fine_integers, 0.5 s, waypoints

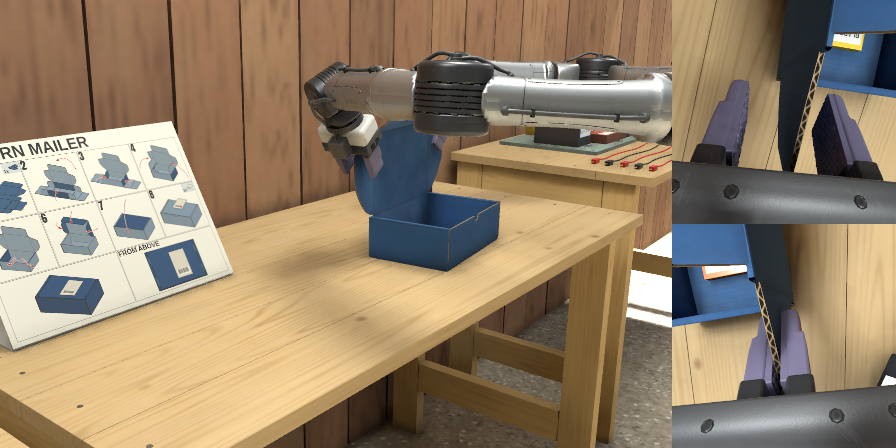R 631 -121 187, 1 56 -83, 100 -3 0, 2. L 640 182 187, -2 -56 -83, -100 3 0, 49. Camera -43 1379 451, 51 -82 -26, -85 -52 0
63088,-12112,18691,-19150,-18619,-5805,221,64042,18214,18680,18559,-19073,5623,4874

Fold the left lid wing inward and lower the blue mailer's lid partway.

63068,-12150,18774,-19174,-18563,-5847,0,64031,18251,18765,18615,-19051,5715,29
